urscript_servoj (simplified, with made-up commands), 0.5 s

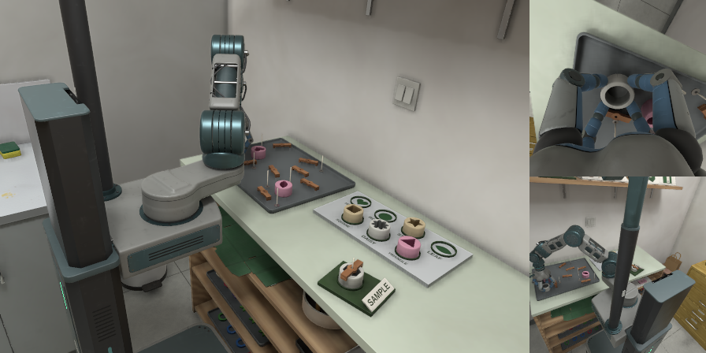R joints -8 -48 45 85 0 50 83, 478 401 42, 0 0 -100, 90 -44 0, 52, tips 0 -36 157, 35 0 157, 0 35 157, -36 0 157. Torso joints 590. Base. Camera -273 -868 713, 51 72 -47, 82 -57 3
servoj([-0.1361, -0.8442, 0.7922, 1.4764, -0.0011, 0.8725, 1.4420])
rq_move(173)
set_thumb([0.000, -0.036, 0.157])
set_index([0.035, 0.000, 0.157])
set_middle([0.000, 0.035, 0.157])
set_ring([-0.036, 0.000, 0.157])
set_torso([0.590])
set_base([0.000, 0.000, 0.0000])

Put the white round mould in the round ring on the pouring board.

servoj([-0.1193, -0.8315, 0.6028, 1.4879, -0.0026, 1.0498, 1.4138])
rq_move(201)
set_thumb([0.000, -0.024, 0.153])
set_index([0.015, 0.000, 0.150])
set_middle([0.000, 0.014, 0.150])
set_ring([-0.017, 0.000, 0.150])
set_base([0.000, 0.000, 0.0001])
